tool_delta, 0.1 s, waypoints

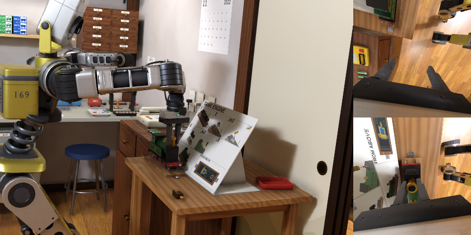R 15 408 1670, 0 100 0, -84 0 -54, 23. L -209 334 1878, 0 100 0, -92 0 -39, 82. Base. Camera 537, 1 19 98, 100 -7 0

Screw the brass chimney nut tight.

R501500500500500501527 L501500499500500500500 B500500500
